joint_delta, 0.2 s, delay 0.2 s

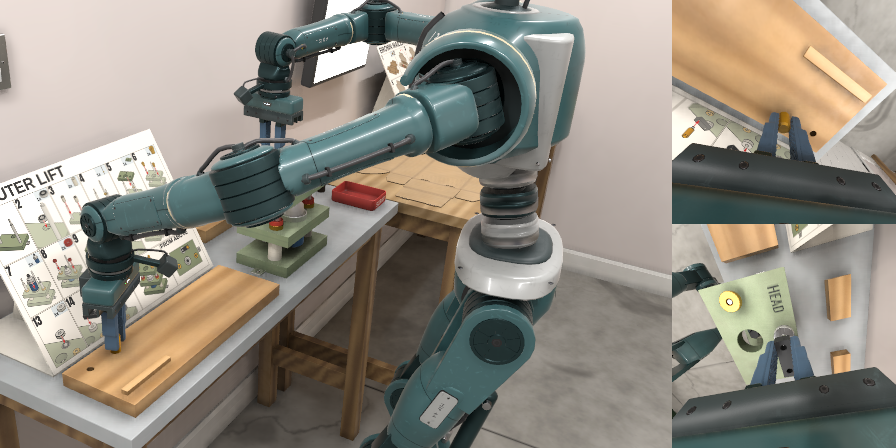R joints 88 34 -95 101 -93 84 -13, 450 -119 197, 0 0 -100, 98 -17 0, 19. L joints 70 46 -97 66 -95 64 -147, 525 354 25, 1 0 -100, -18 98 0, 16. Torso joints 455. Base. Camera -30 1163 687, 23 -88 -43, -96 -28 7

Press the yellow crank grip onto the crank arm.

R490499495497490491495481 L500500500500500500500485
